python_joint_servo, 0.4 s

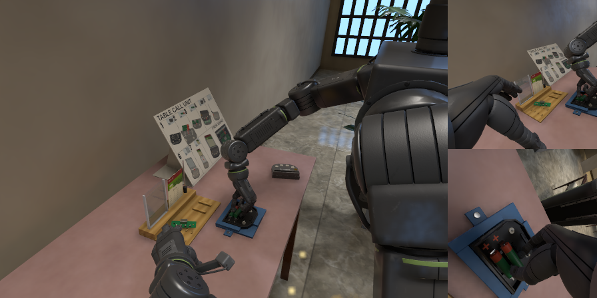R joints 62 35 -99 90 90 -67 -144, 414 -110 34, 28 33 -90, -94 -11 -33, 7, tips 13 25 104, 13 52 105, 5 37 55, -8 36 49, -18 34 45. L joints -21 25 15 124 79 -61 -20, 379 196 181, 9 -61 -78, -86 35 -36, 81, tips 13 10 103, 18 -89 104, 3 -89 105, -11 -90 102, -24 -88 86. Torso joints 831. Base. Camera 121 520 630, 43 -77 -47, -88 -48 0
right.servo_j([1.075, 0.614, -1.722, 1.562, 1.576, -1.170, -2.507])
right.gripper.move(0.007)
right.move_thumb(0.013, 0.025, 0.104)
right.move_index(0.013, 0.052, 0.105)
right.move_middle(0.005, 0.037, 0.055)
right.move_ring(-0.008, 0.036, 0.049)
right.move_little(-0.018, 0.034, 0.045)
left.servo_j([-0.368, 0.437, 0.257, 2.171, 1.386, -1.059, -0.357])
left.gripper.move(0.081)
left.move_thumb(0.013, 0.010, 0.103)
left.move_index(0.018, -0.089, 0.104)
left.move_middle(0.003, -0.089, 0.105)
left.move_ring(-0.011, -0.090, 0.102)
left.move_little(-0.024, -0.088, 0.086)
torso.move(0.831)
base.move(0.000, 0.000, 0.000)

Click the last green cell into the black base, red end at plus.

right.servo_j([1.092, 0.631, -1.714, 1.598, 1.581, -1.187, -2.489])
right.gripper.move(0.009)
right.move_thumb(0.013, 0.024, 0.104)
right.move_index(0.013, 0.055, 0.106)
right.move_middle(0.005, 0.036, 0.058)
right.move_ring(-0.008, 0.036, 0.052)
right.move_little(-0.018, 0.033, 0.048)
